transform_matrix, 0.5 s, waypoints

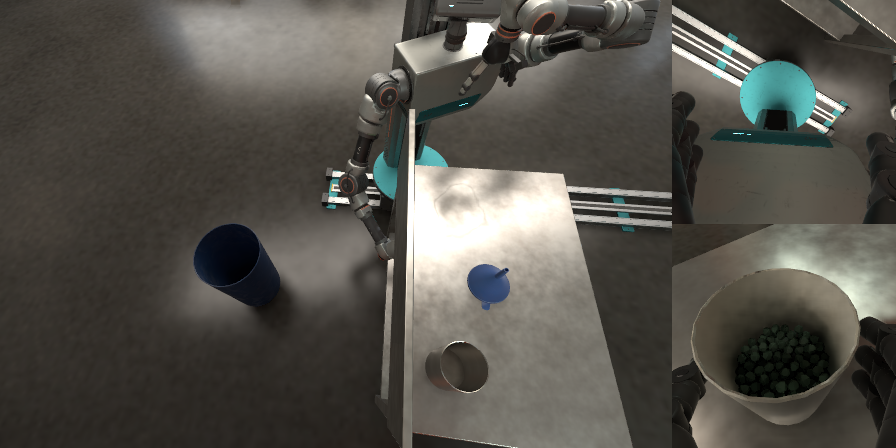R 679 -244 64, 76 41 -51, 47 -88 0, 110, tips 0 -65 145, 23 63 146, 0 63 146, -23 63 146. L 271 -13 699, 0 0 -100, 0 -100 0, 126, tips 0 76 145, 23 -74 147, 0 -74 147, -23 -74 147. Base. Camera 899 -672 1368, -45 10 -89, 32 94 -6
right matrix: 0.448 0.471 0.760 0.679 0.241 -0.882 0.405 -0.244 0.861 0.002 -0.509 0.064; gripper: 0.110; thumb: 0.000 -0.065 0.145; index: 0.023 0.063 0.146; middle: 0.000 0.063 0.146; ring: -0.023 0.063 0.146
left matrix: 1.000 0.000 0.000 0.271 0.000 -1.000 0.000 -0.013 0.000 0.000 -1.000 0.699; gripper: 0.126; thumb: 0.000 0.076 0.145; index: 0.023 -0.074 0.147; middle: 0.000 -0.074 0.147; ring: -0.023 -0.074 0.147
base: 0.000 0.000 0.000

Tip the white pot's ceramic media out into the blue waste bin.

right matrix: 0.450 0.463 0.763 0.692 0.237 -0.886 0.398 -0.238 0.861 0.002 -0.508 0.055; gripper: 0.108; thumb: 0.000 -0.063 0.145; index: 0.023 0.062 0.147; middle: 0.000 0.062 0.147; ring: -0.023 0.062 0.147
left matrix: 1.000 0.000 0.000 0.270 0.000 -1.000 0.000 -0.013 0.000 0.000 -1.000 0.699
